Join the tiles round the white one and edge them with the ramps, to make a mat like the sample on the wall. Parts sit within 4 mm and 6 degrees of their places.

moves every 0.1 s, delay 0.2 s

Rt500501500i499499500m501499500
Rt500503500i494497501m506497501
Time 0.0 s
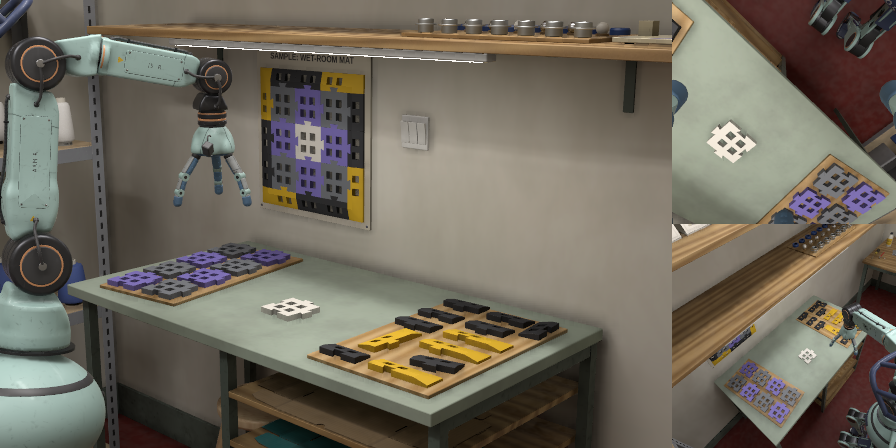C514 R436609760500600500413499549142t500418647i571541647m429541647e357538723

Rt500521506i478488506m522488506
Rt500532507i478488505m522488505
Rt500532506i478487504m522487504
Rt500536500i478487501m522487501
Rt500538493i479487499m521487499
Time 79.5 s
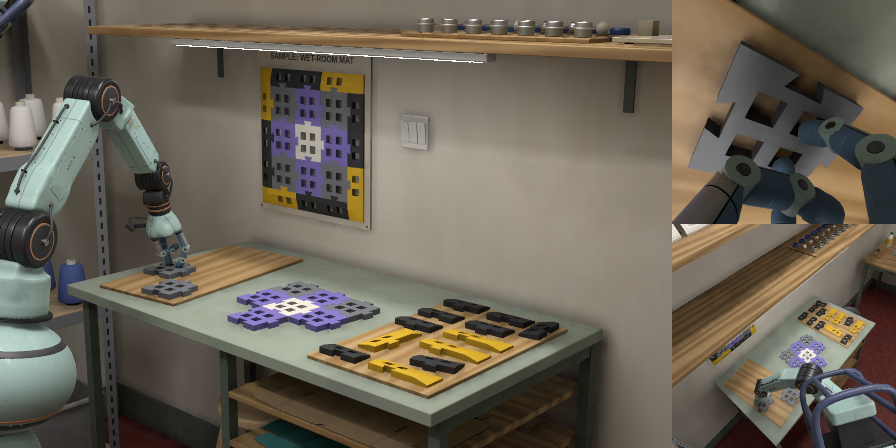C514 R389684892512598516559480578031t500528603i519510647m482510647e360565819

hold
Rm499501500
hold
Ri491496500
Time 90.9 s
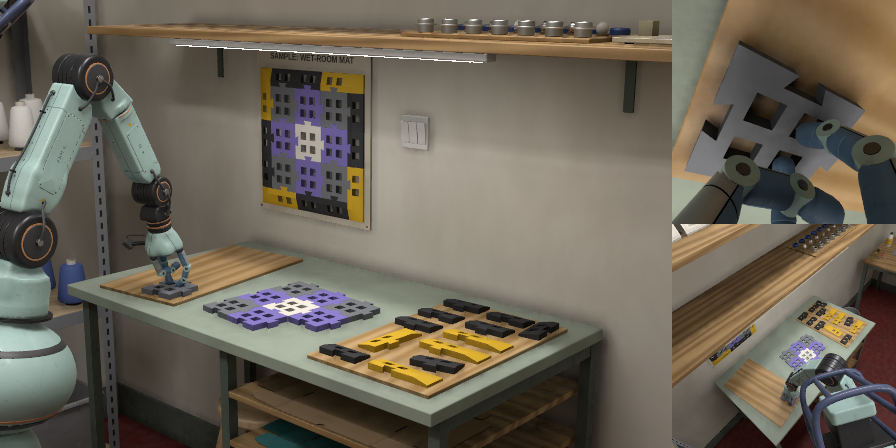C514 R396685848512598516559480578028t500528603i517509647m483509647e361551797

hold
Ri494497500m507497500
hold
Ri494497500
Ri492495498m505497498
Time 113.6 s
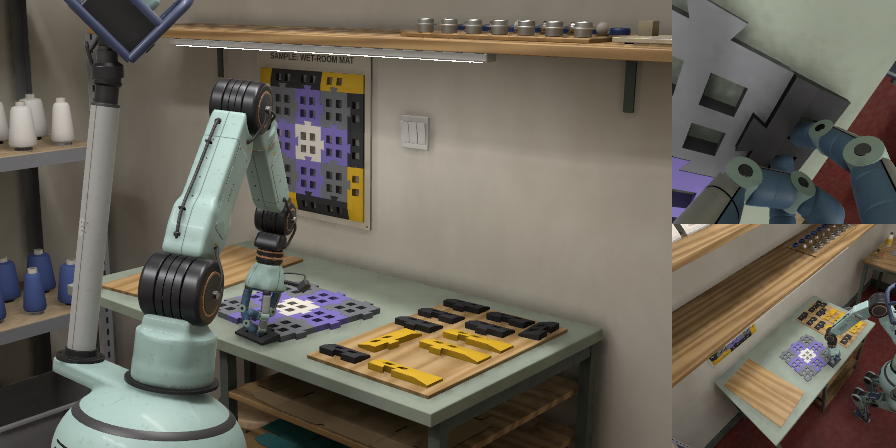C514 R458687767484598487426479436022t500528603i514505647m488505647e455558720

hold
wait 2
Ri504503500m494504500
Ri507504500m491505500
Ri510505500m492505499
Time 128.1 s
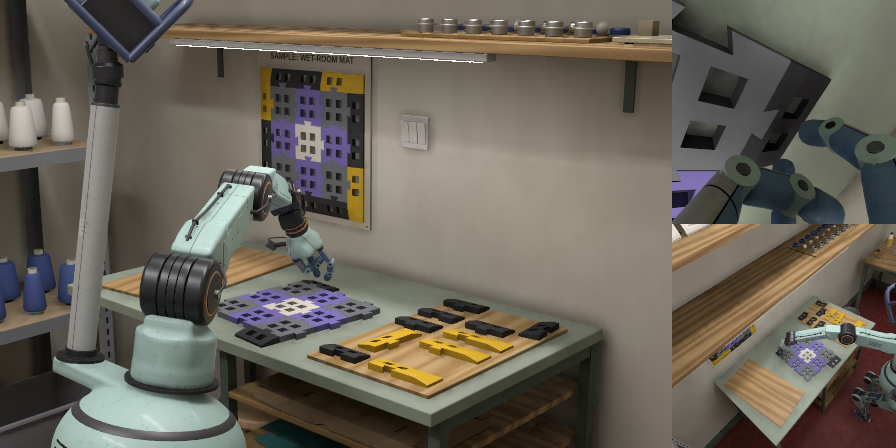C514 R490681857533589532567454558031t500528603i519510647m481510647e453603753

R530489459497499502500
R532490456497499503500
R532492457497499503500
R532493457497498502500
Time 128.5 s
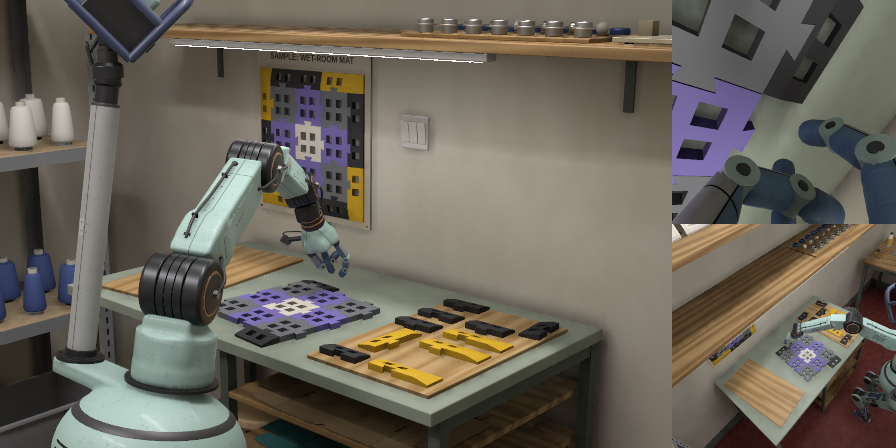C514 R502676841530591530568458561031t500529603i519510647m481510647e461586743

R533494457497498502500
R533495457497499502500
R533497457497499502500
R532497457497499502500
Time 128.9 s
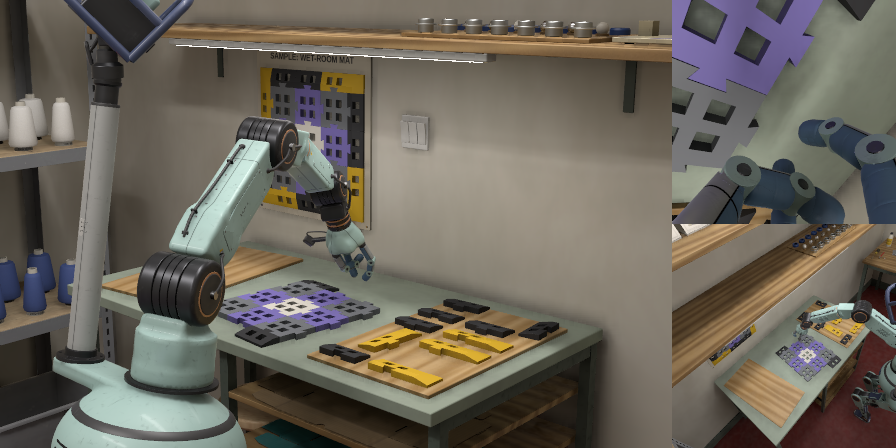C514 R517673822526593527567462564031t500528603i519510647m481510647e468575732

R532498456497499503500
R532499456497499503500
R533500457497499502500
R533500458496499502500
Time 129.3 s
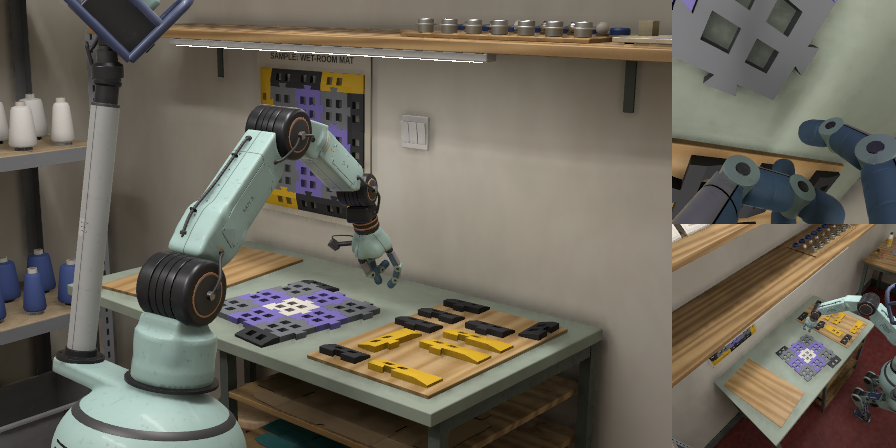C514 R531672802522595525567467566031t500529603i519510647m481510647e474570723

R533501457496499502500
R532502458497499502500
R532503457497498502500
R532504457497498502500
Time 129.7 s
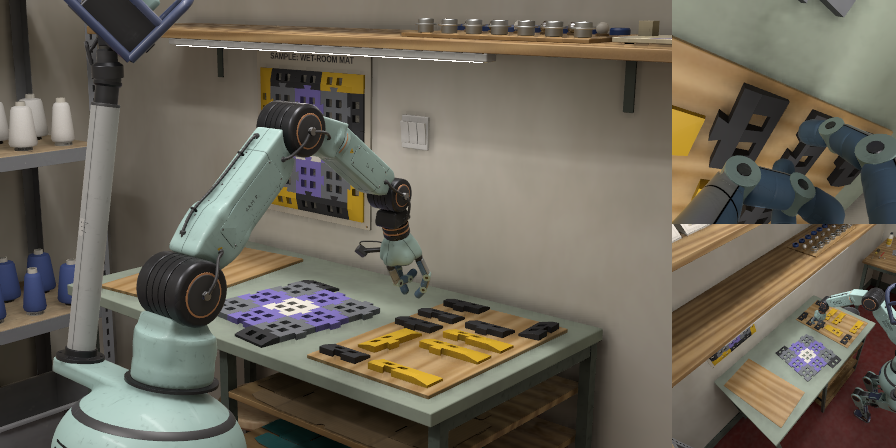C514 R545672783518596521567473569031t500529603i519510647m481510647e481568716

R531505459497499502500
R527506465
R521506472498499501500
R514506481
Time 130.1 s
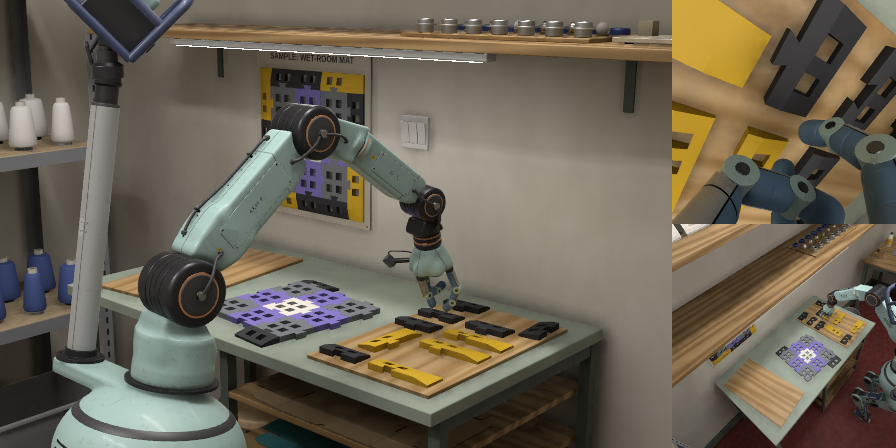C514 R559674765514597518566477571031t500528603i519510647m481510647e488570710

R509506489499500500500
R505504495
hold
R500500500
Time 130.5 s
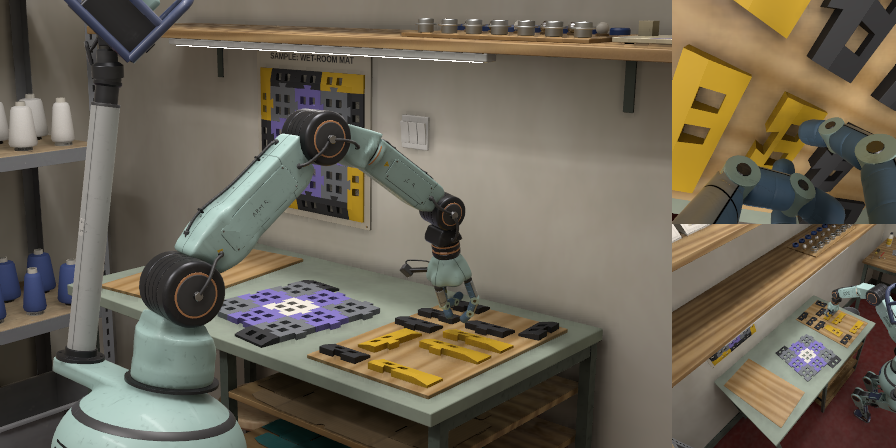C514 R564677757513598516566479572031t500529603i519510647m481510647e491571708

hold
Ri510507500m489507500
Ri511507500
Ri511507500m488507500
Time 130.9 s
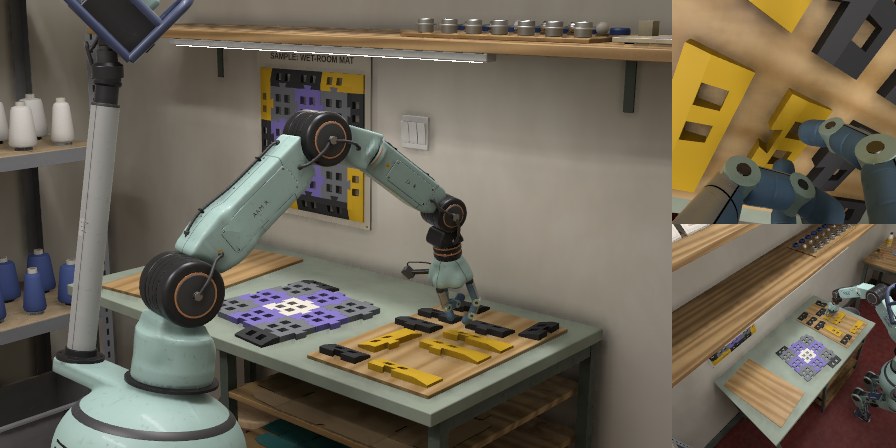C514 R564677757514598516566479572034t500528603i520511647m480511647e491571708

Ri513507500m487507500
Ri512507500m488507500
hold
hold
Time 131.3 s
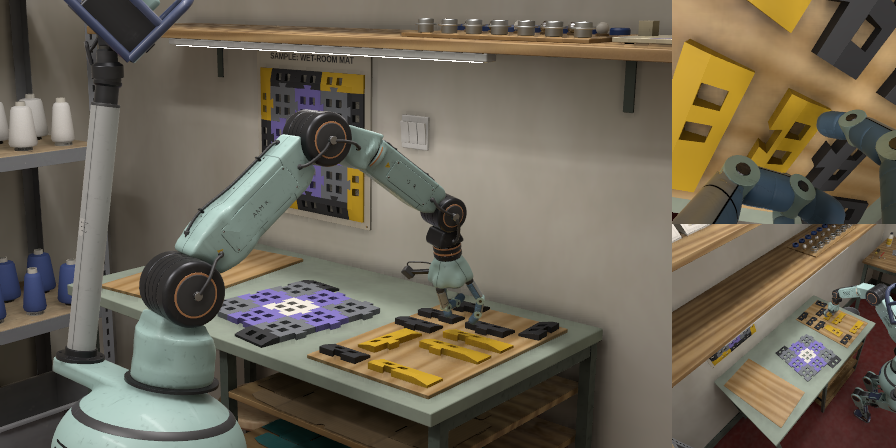C514 R564677757514598516566479572057t500529603i535520647m464520647e491571708

hold
hold
hold
R500506500
R500512501499501500500
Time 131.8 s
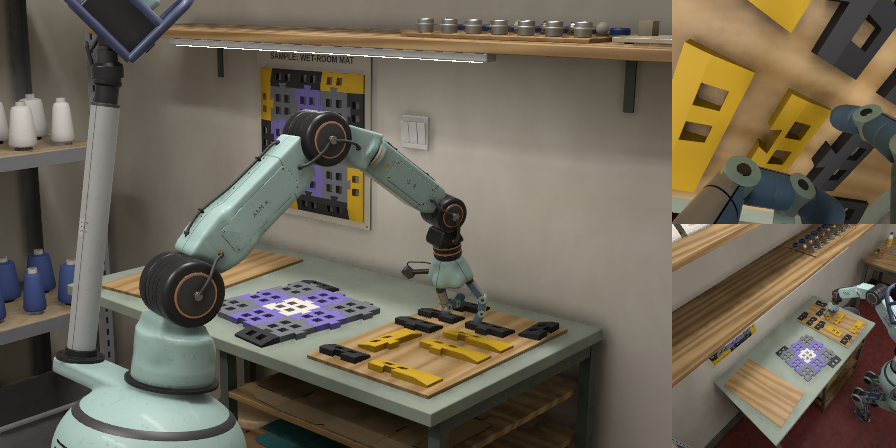C514 R564677757514598516566479572064t500529603i540523647m460523647e491571708

R500514501
R500512500500501500500
R500511500
R500510500
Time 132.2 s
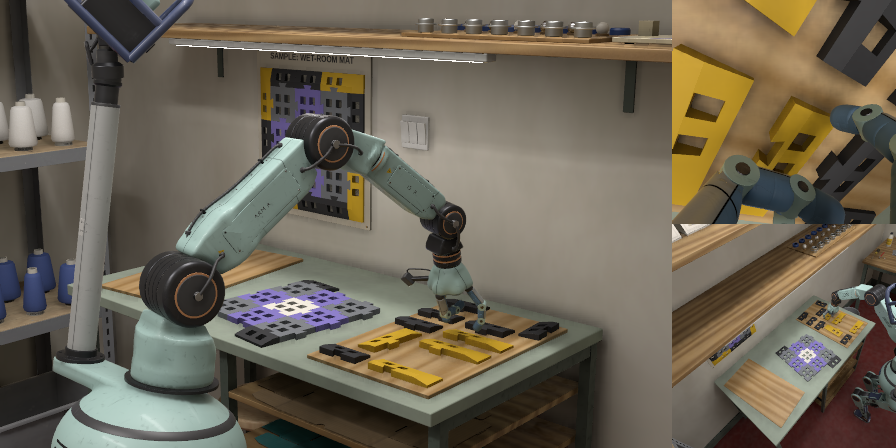C514 R564682757514598515567480572064t500528603i540523647m460523647e492574709

R500509500
R500507500
R500504500
hold
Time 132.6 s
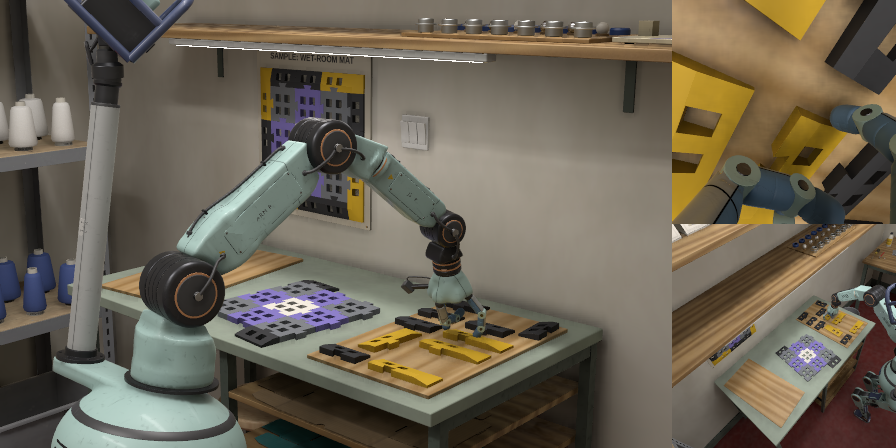C514 R565686757514598515567479571064t500529603i540523647m460523647e493576710

hold
Ri491495500m509495500
hold
hold
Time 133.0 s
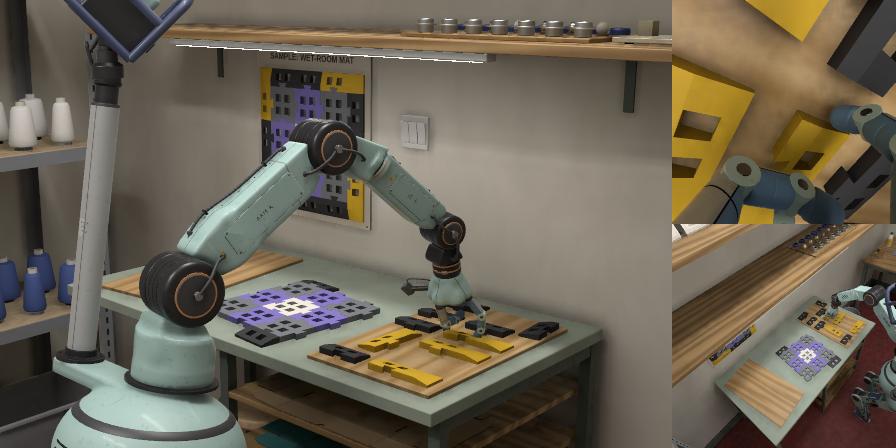C514 R564686757514598515567479571063t500528603i539522647m461523647e494576710

Ri493497499m507496499
Ri489496498m510495498
Ri486496496m514494497
Ri483496495m517494496
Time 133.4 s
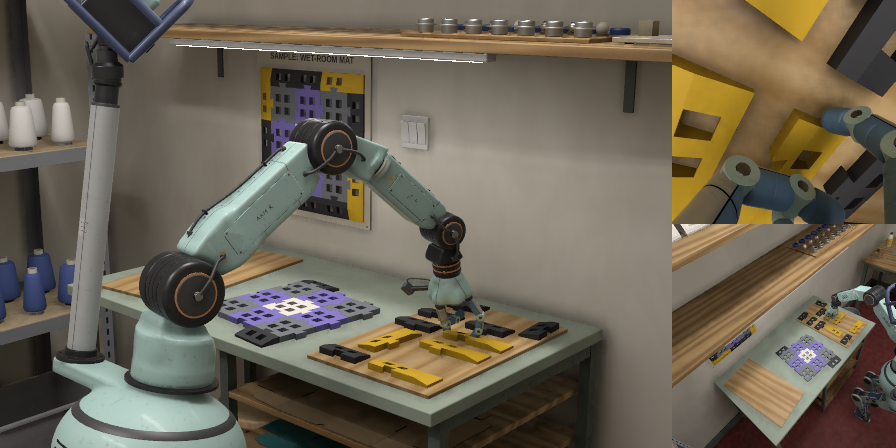C514 R565686757514598515567479571056t500529603i535518647m465518647e493576710

Ri482497495m521495495
Ri480498494m523497494
hold
hold
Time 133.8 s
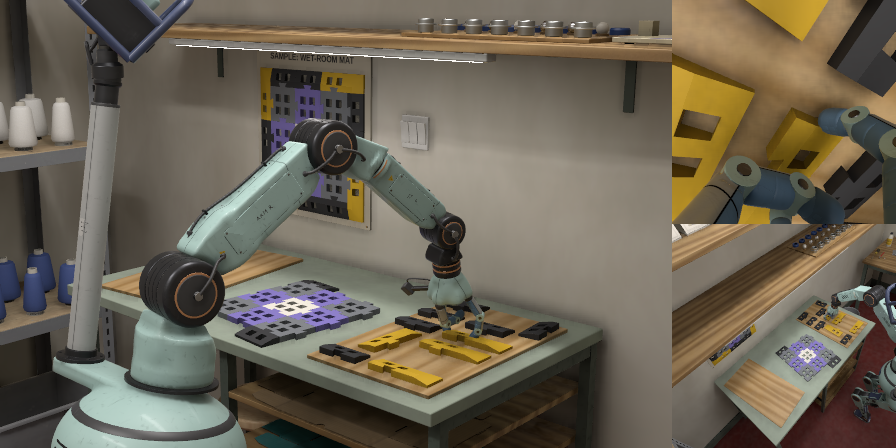C514 R565686757514598515567479571054t500529603i534517647m466516647e493576710

R500496500
R499491500
R499485501
R497482505
R491482513500501501500
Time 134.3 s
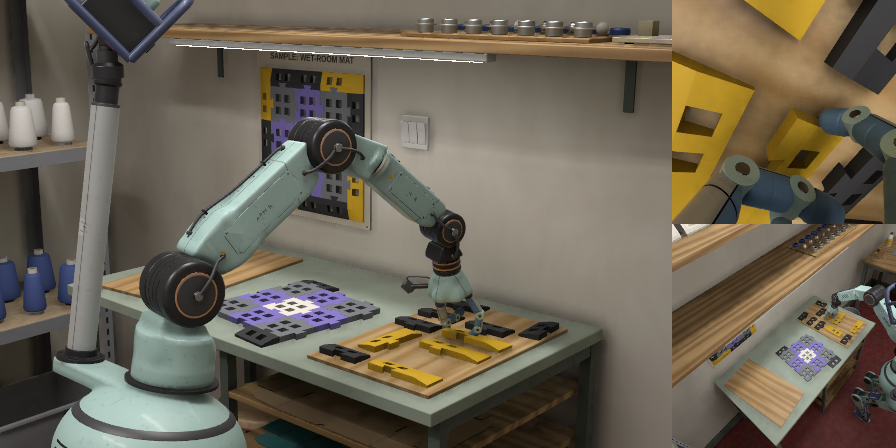C514 R564684757514598515567479571054t500528603i534517646m466516647e492574710

R484484522
R478487531499501500500
R474489537499502500500
R472492538500502500500
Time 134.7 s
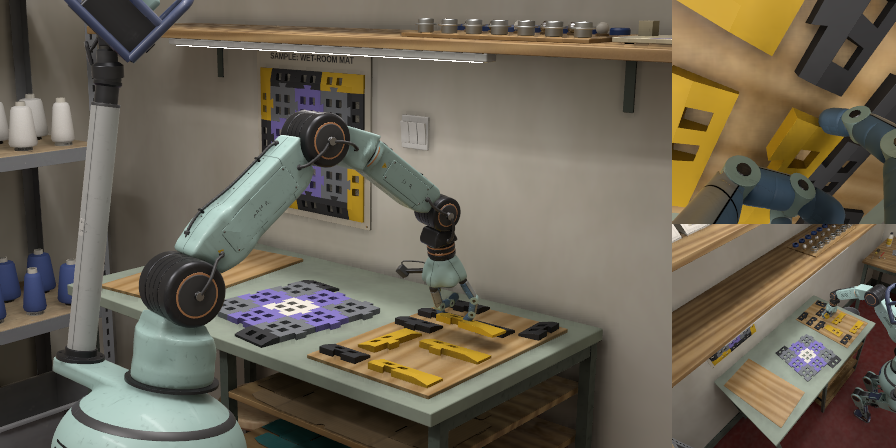C514 R559676764513598515568480571054t500529603i534517646m466516647e488571712

R472494539
R472496539500501500500
R472499540500502501500
R473500540
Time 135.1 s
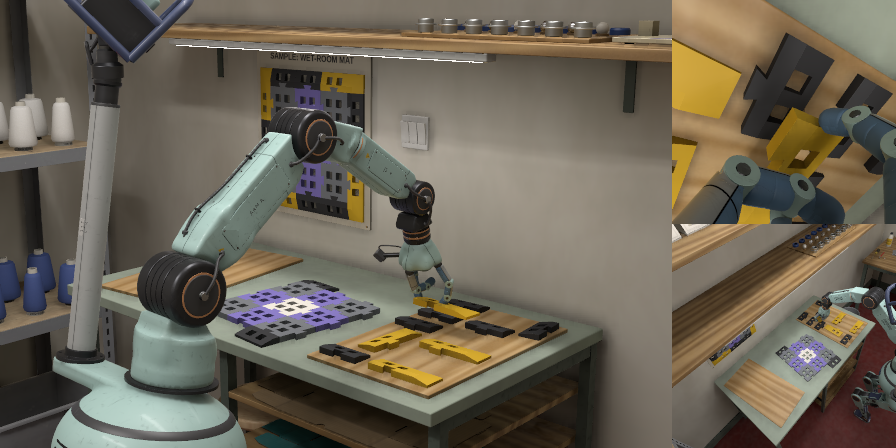C514 R547673782514598514570480569054t500528603i534517646m466516647e482572719

R472502539500502500500
R472503539
R472505539500501501500
R473507539501501501500
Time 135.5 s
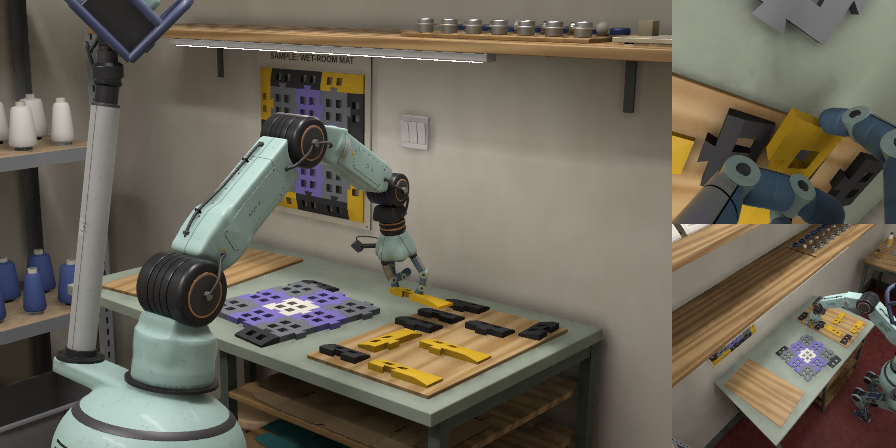C514 R535673799514598513572481567054t500529603i534517646m466516647e477577728

R473510538501502500500
R477510532
R482510525500501500500
R488510516
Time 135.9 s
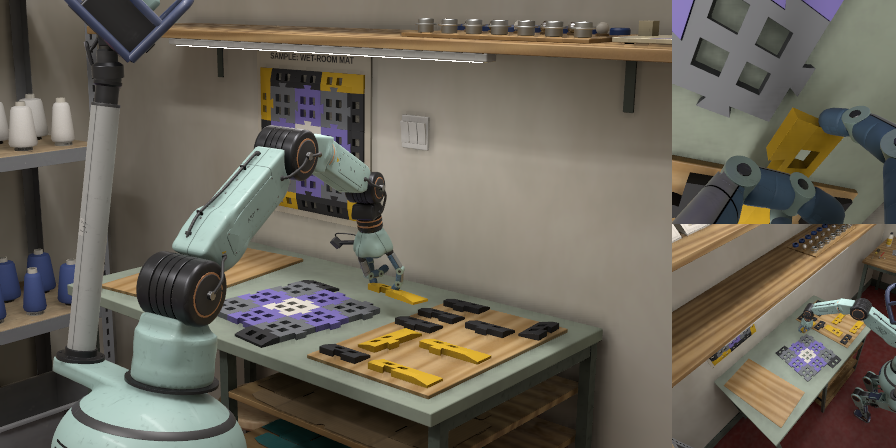C514 R523677816514598513573481565054t500528603i534517646m466516647e473586737

R494508509
R498504503
R499501501
R500500500
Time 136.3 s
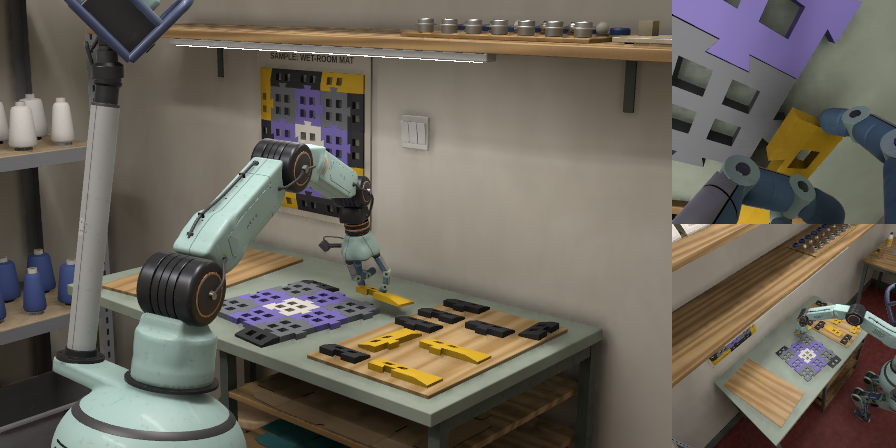C514 R518681822513598512574482565054t500529603i534517646m466516647e472591741

hold
R500500500
R497503503501500498500
R494506506502499497500
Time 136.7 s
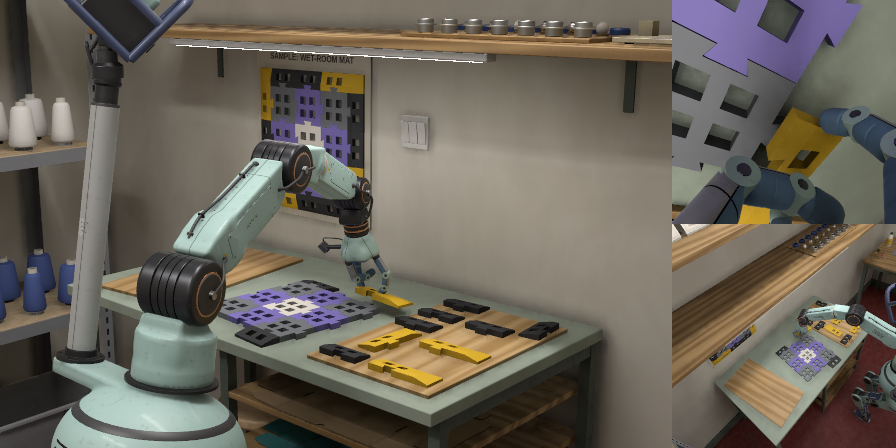C514 R518681822513598513574482565054t500529603i534517646m466516647e472591741

R495505506501499497500
R497504503501499498500
R499505501
R500505500
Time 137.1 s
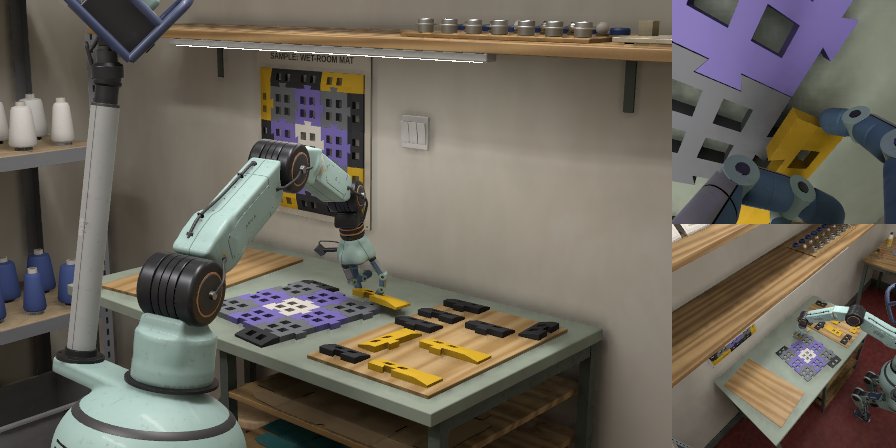C514 R516683824517597514572478565054t500528603i534517646m466516647e470591741

R500507500
R500507500
R500506500
R500505500
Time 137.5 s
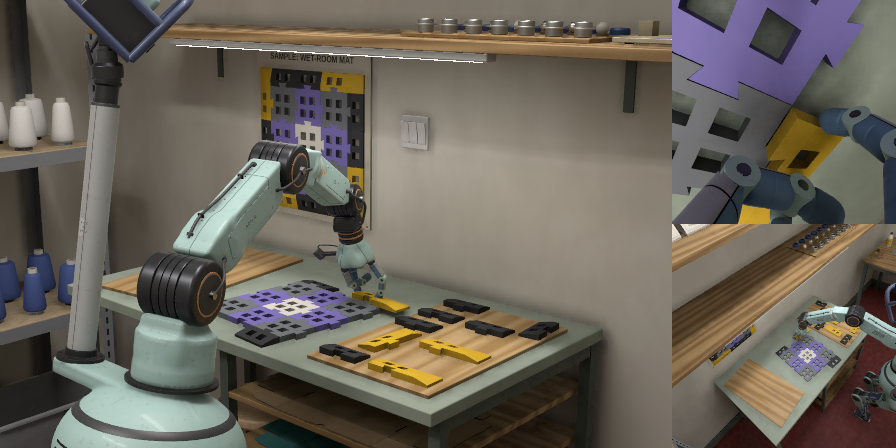C514 R516686824517597515572477565054t500529603i534517646m466516647e471592742

R500505500
R500504500
R500502500
hold
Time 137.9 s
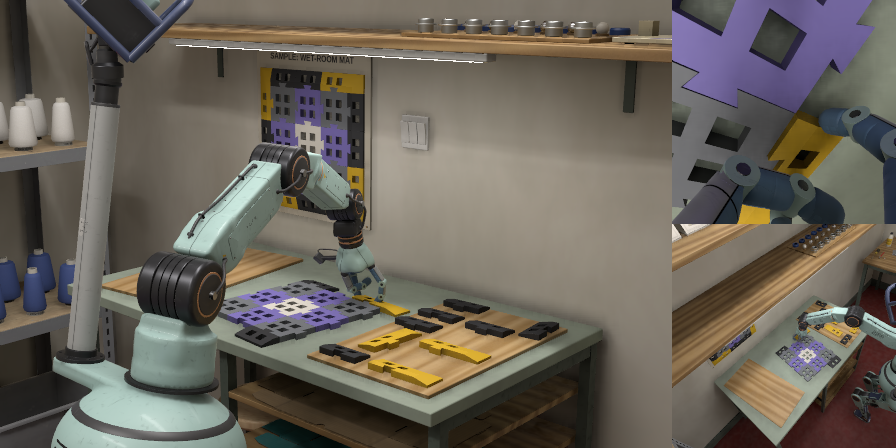C514 R516688824517597515572477565054t500528603i534517646m466516647e471593742

hold
Ri510506500m490506500
Ri515509500m485509500
Ri516509500m484509500
R500501500i509505500m491505500
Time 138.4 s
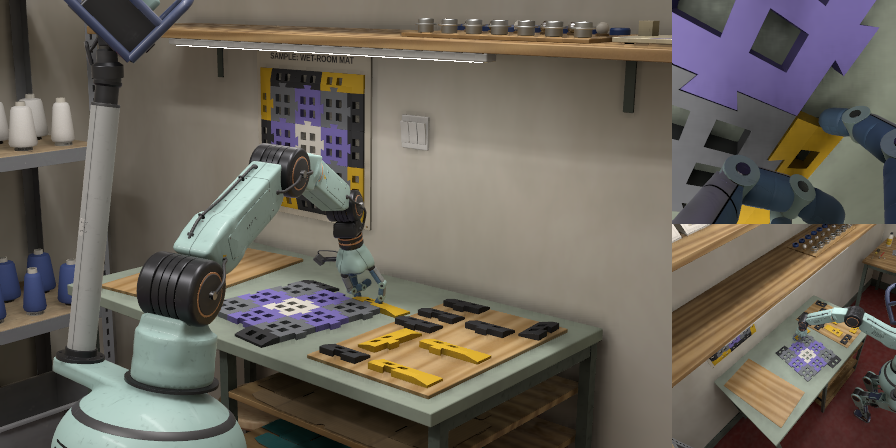C514 R516689824517597515572477565058t500529603i537519646m464518647e471593742

Ri498499500m498502500
Ri493496500m502501500
Ri493496500m506499499
Ri495498500m509498499
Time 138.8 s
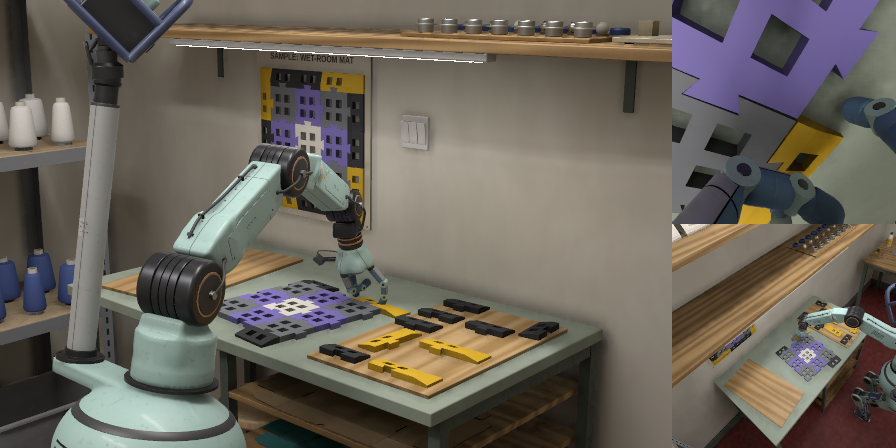C514 R516689825517597515572477565072t500529603i547525647m456523647e471593742

R500500500m508497500
Rm501499500
Rm497501501
hold
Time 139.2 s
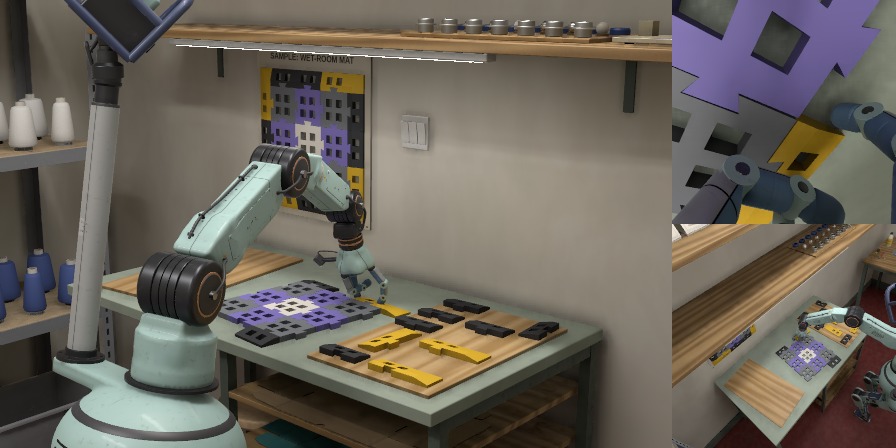C514 R516689824517597515572477565062t500528603i541522647m463521646e471593742

R500499500i500501500m497502500
R500495500
R501490499
R502486496
R504483491
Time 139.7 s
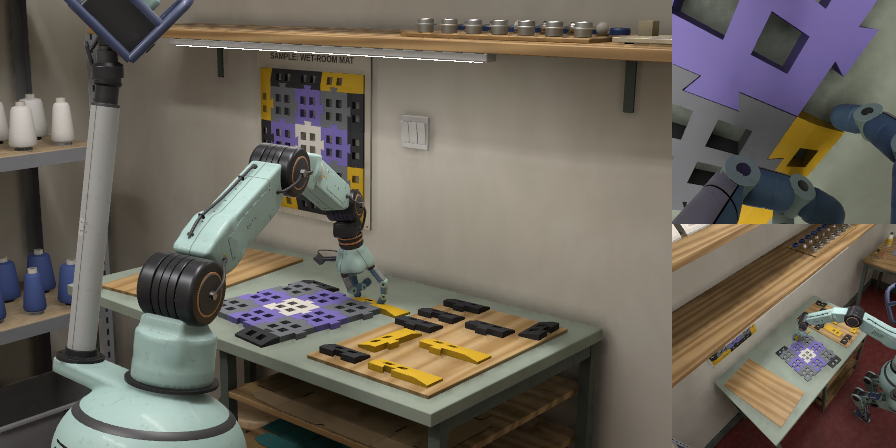C514 R516687824517597515572477565065t500529603i540523647m459523647e471592742

R508482481501499499500
R511484471501499498500
R515485462501499498500
R519487455502498498500
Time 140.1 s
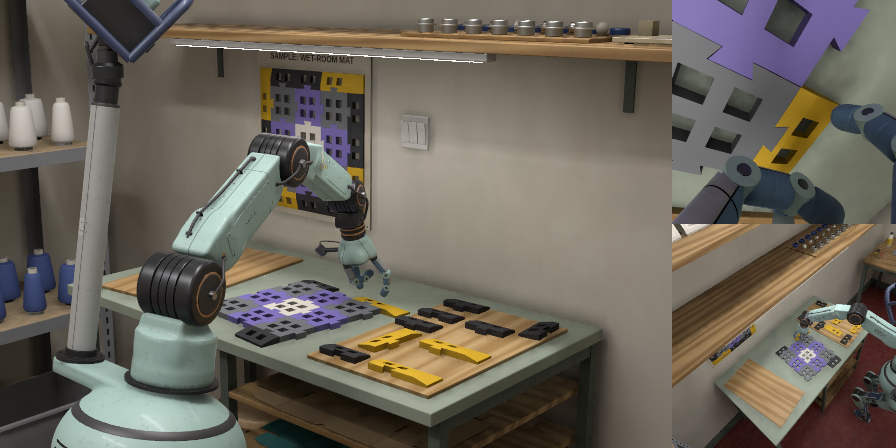C514 R519680818518597516571476566065t500528603i540523647m459523647e471582735

R520490451502498498500
R520492450502499498500
R520494450502499498500
R520496451502498498500
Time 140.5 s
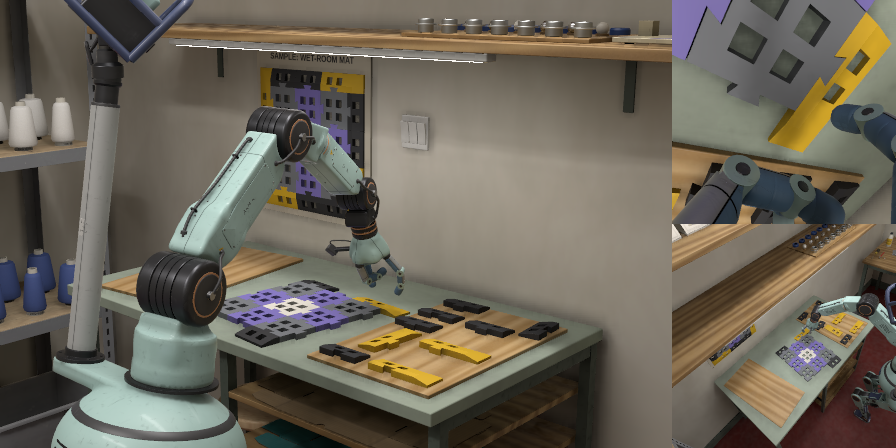C514 R527675798521596520569471567065t500529603i541523647m459523647e473568722

R520498451501498498500
R520499451501499498500
R520501451502499498500
R520503450502499498500
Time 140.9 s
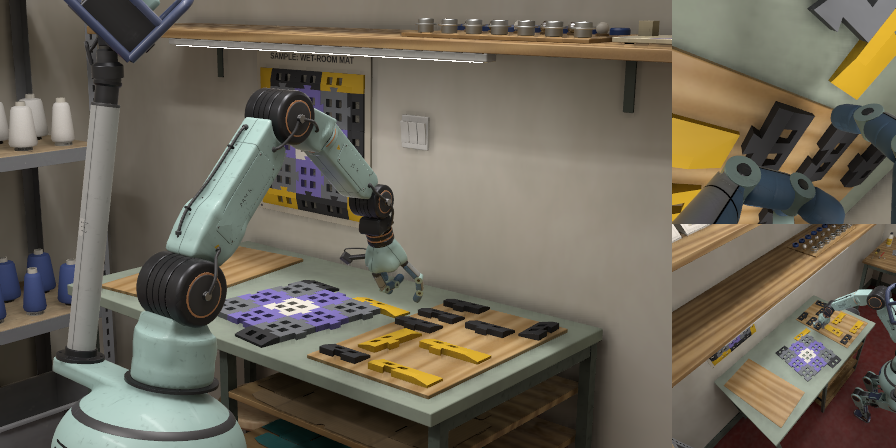C514 R536673777523594524566466567065t500529603i540523647m459523647e474560710

R520504451502499498500
R520505452501498498500
R517507459501498498500
R513508468
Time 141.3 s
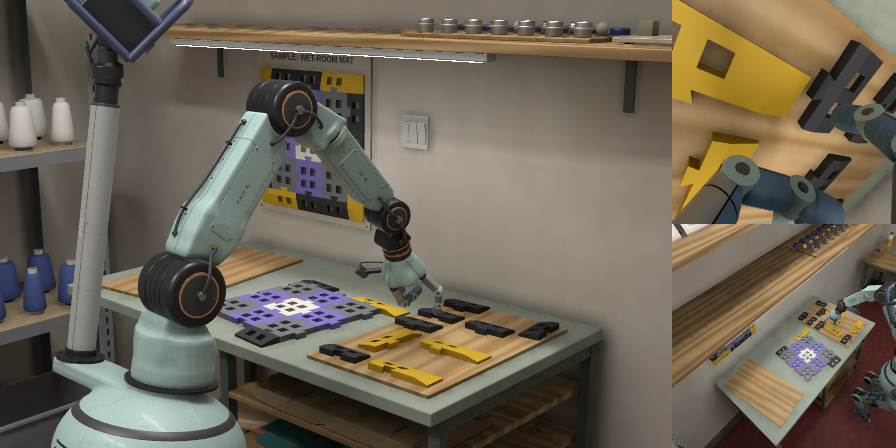C514 R545674755526592528564462567065t500528603i541523647m459523647e476556701

R509508478
R505507487500500499500
R502505494
hold
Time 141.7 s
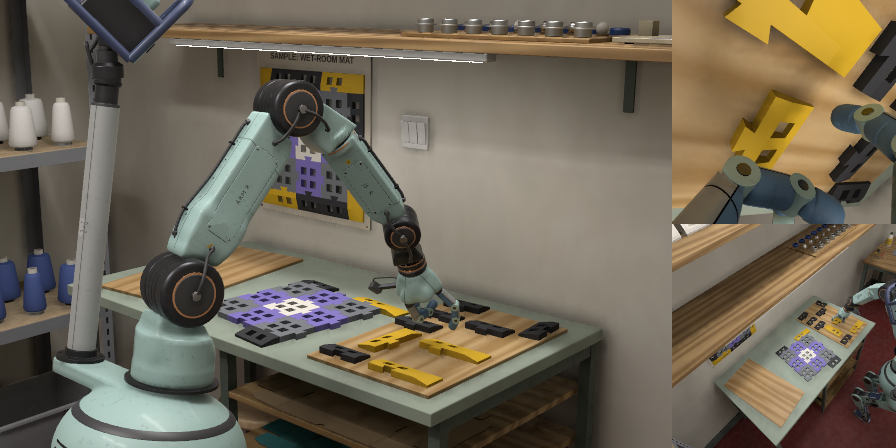C514 R550677743527592530562460567065t500529603i540523647m459523647e479556698

R500500500
hold
R500501500
R500506501
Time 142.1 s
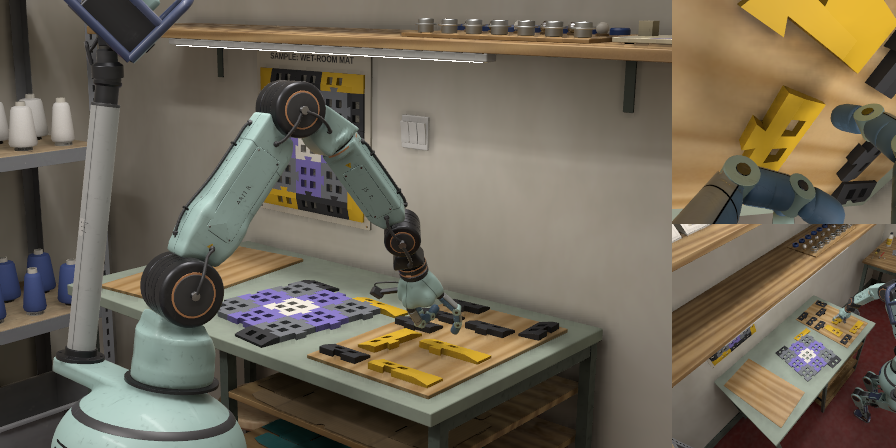C514 R551678742527591530562459567065t500528603i540523647m459523647e479557698

R499511502
R499512502501501501500
R500511501
R501510501500500500500
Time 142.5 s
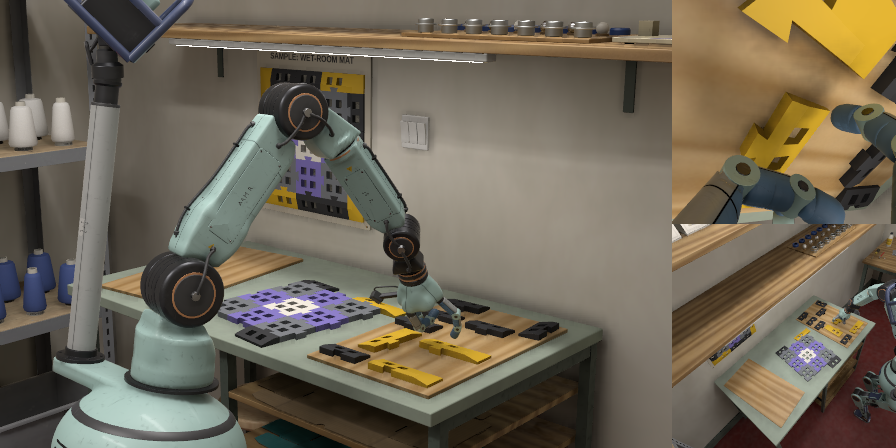C514 R550682742527591530563459567065t500529603i540523647m459523647e481558699

R500510501
R500510500
R500508499
hold
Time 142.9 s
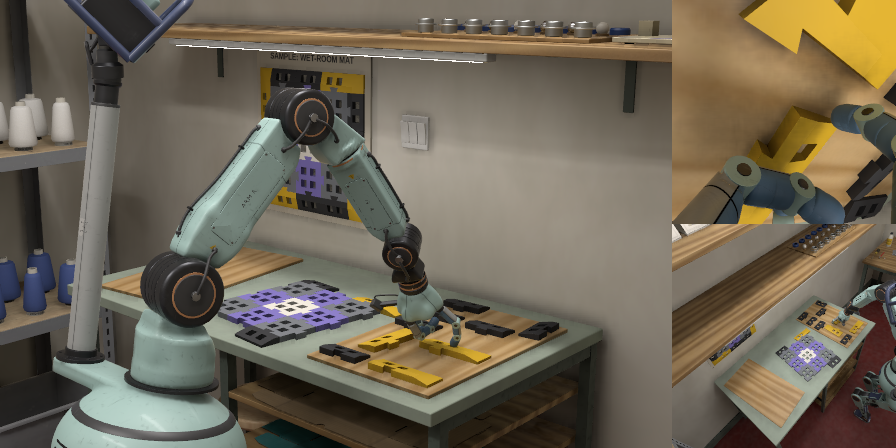C514 R551686743527591530563459567065t500528603i540523647m459523647e484561700

hold
hold
hold
Ri490495500m510495500
hold
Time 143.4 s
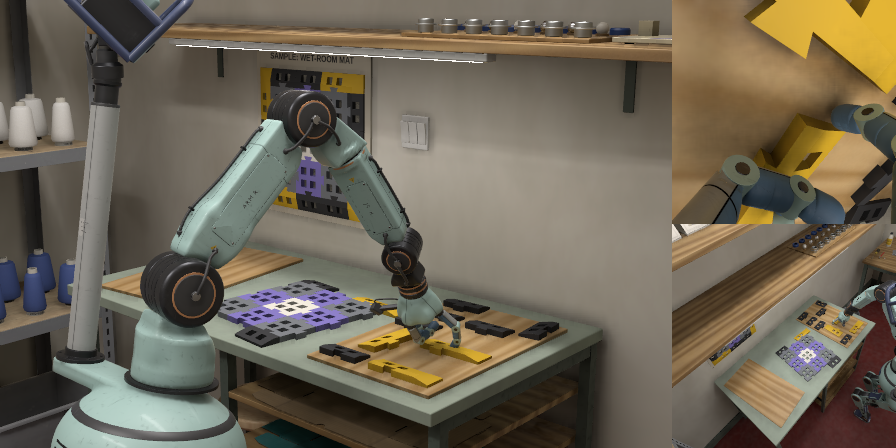C514 R551687742527591530563459567065t500528603i540523647m459523647e484561701

hold
Ri493497500m508496500
Ri490496499m512494499
Ri486495498m515493497
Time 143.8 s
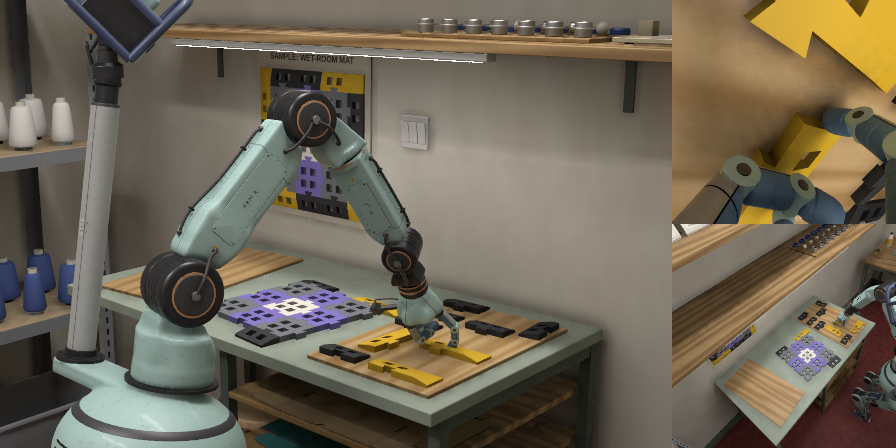C514 R551687742527591531563459566056t500529603i535519647m465519647e484561701

Ri483495496m518493495
Ri480495495m519495495
Ri479497495m520497495
hold
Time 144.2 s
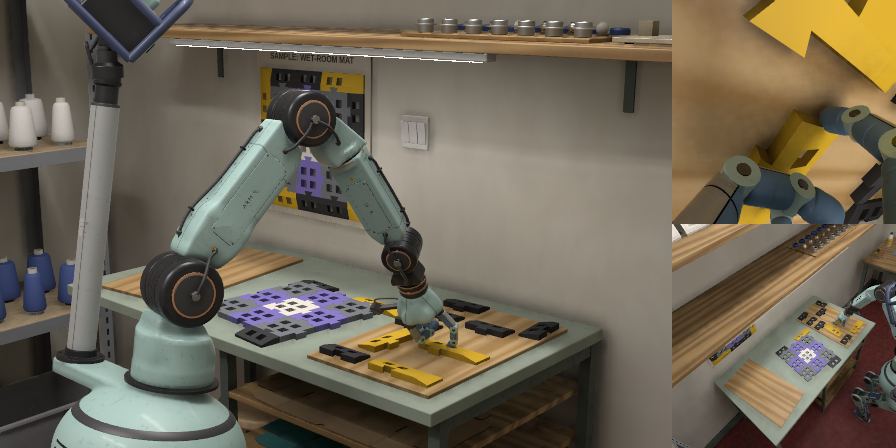C514 R551687742527591531563459566054t500528603i535517647m466516647e484561700

hold
R500496501
R499491501
R498486503
R495484506500499500500
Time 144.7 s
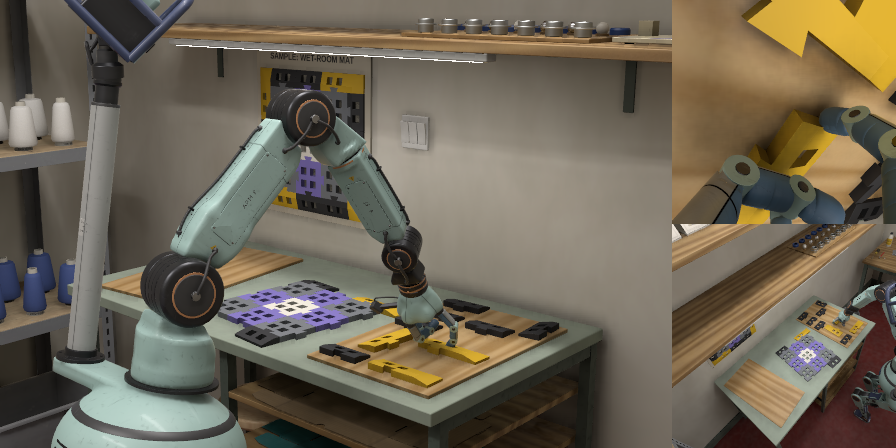C514 R550685743527591530563459566054t500529603i534517647m466516647e483560700

R489485514500495500500
R483487523500490500500
R476489532500487500500
R472490538500486500500
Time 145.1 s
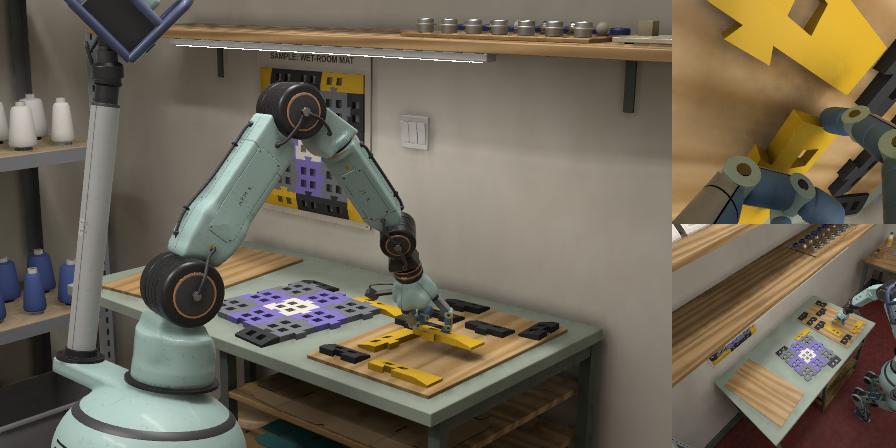C514 R546679749525591532557459571054t500529603i534517647m466516647e478557700

R471492539500485500500
R471494539500485500500
R471495539500485500500
R470496540500484501500
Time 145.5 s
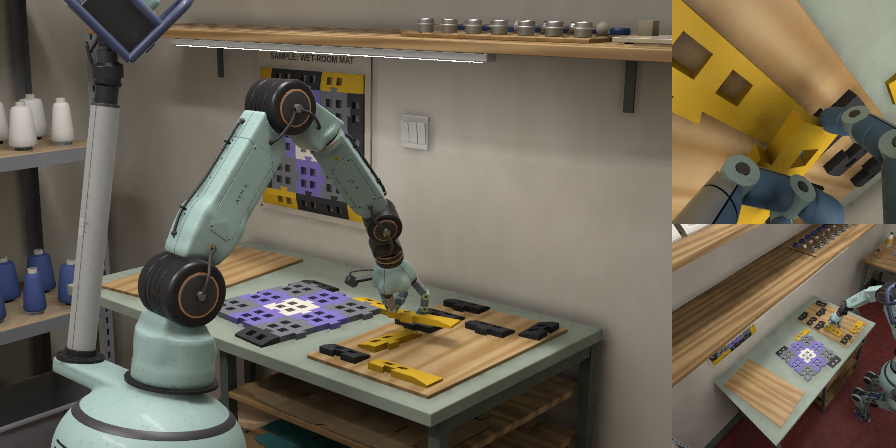C514 R533675766517591537540460582054t500528603i534517647m466516647e473556704

R470497540500485501500
R471498539500485500500
R471498540501485500500
R470498541501484500500
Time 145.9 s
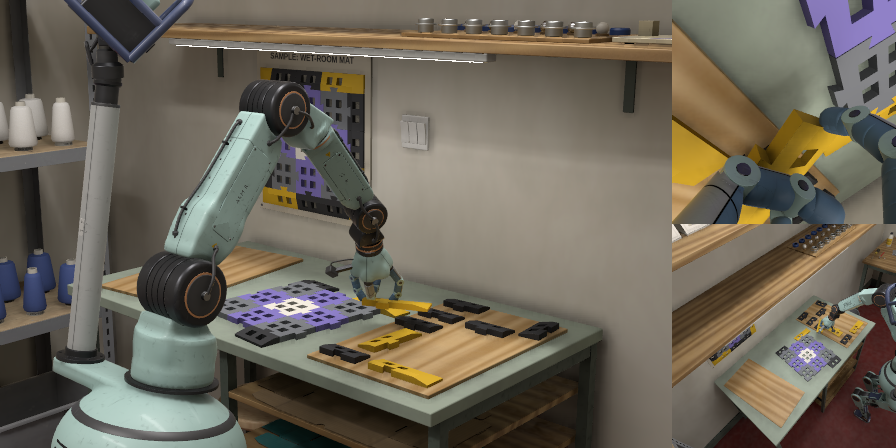C514 R519674783508592539520461590054t500529603i534517647m466516647e471558710

R470499540500485500500
R470500540500485500500
R470500540500485501500
R471501540500485501500
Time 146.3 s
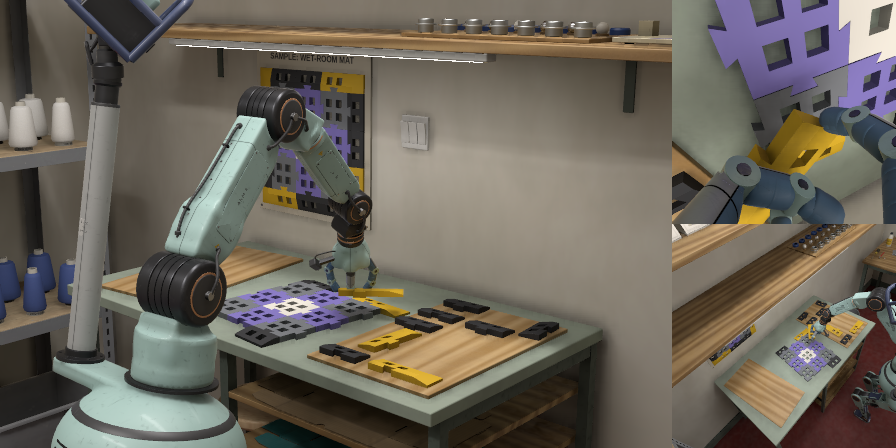C514 R506674802499592539499461592054t500528603i534517647m466516647e469563718

R471502540501485500500
R470502540501485500500
R470502540500485500500
R470503541500484500500
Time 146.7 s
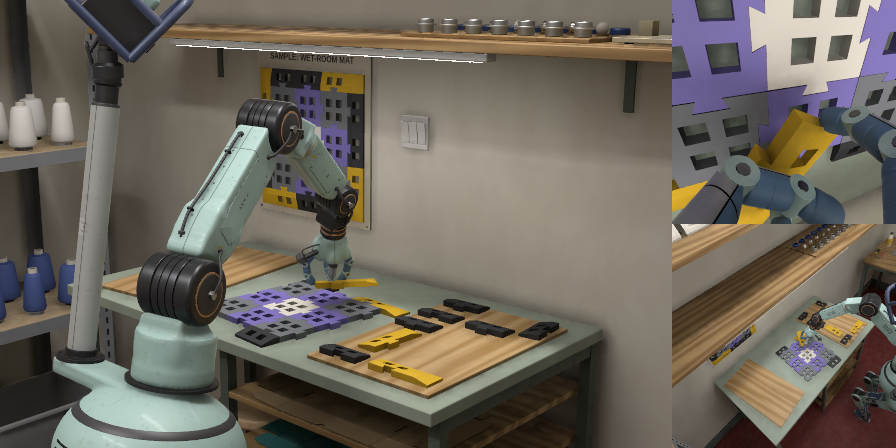C514 R492675819489592538478461589054t500529603i534517647m466516647e467570729

R471505541501485500500
R471506540501485500500
R471506540501485500500
R472507539501486500500
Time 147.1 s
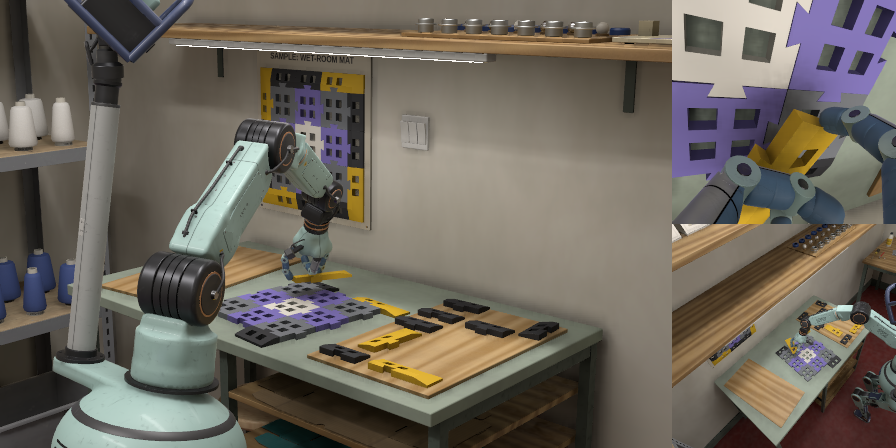C514 R479677837481592534457461582054t500528603i534517647m466516647e463584741

R475508534501488500500
R481508527500490500500
R488506518501493500500
R493506511501496500500
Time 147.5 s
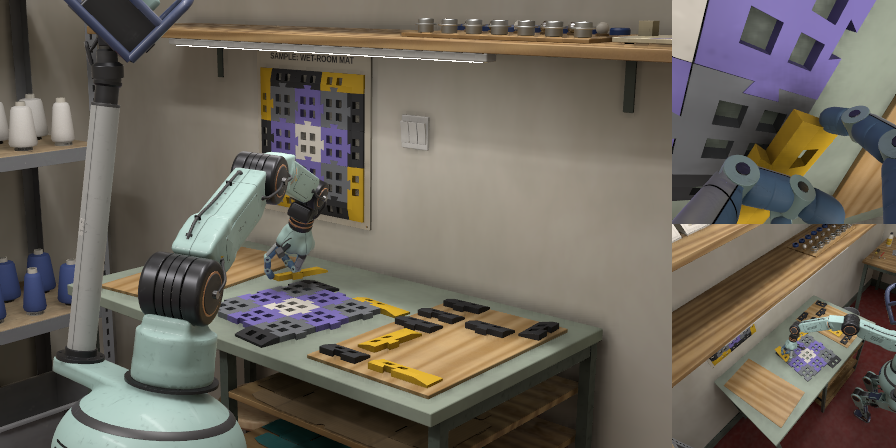C514 R468680851475592529442462572054t500529603i534517647m466516647e459603751

R497503506501498500500
hold
hold
hold
